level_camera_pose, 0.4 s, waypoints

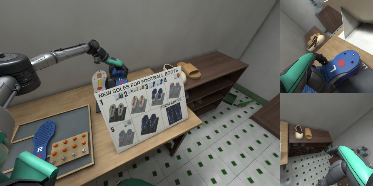R 463 3 208, 0 100 0, 34 0 94, 96, tips 15 -12 123, 21 106 124, 4 106 125, -13 107 122, -28 104 102. L -148 409 567, 0 100 0, -96 0 -28, 69, tips 15 -5 125, 24 -88 125, 6 -89 126, -10 -40 66, -21 -39 59. Base. Head 20 39. Camera 554, -3 71 71, 100 4 0
R616501302500600500534500594096t500500500i500500500m500500500r500500500l500500500 L463602392500600500404500472069t500500500i500500500m500500500r500500500l500500500 B500500500 E500500

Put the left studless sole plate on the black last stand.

L465602392500600500404500472068t500501500m500501499
